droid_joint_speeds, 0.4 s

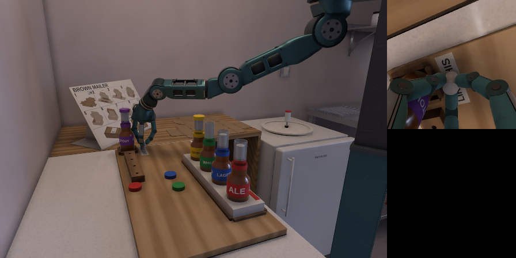R joints -35 56 34 -23 -49 -147, 634 339 966, 10 2 -100, -98 -18 -10, 17, tips 0 -17 152, 13 7 152, -15 9 152. Torso joints 754. Base. Camera -162 963 1314, 62 -73 -28, -77 -64 0

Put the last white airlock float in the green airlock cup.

[0.00, -0.01, 0.06, 0.02, -0.04, -0.03, 1.00, 0.000, 0.002, -0.002, 0.000, 0.000, 0.000, 0.000, 0.000, 0.000, 0.097, 0.000, 0.000, 0.000]
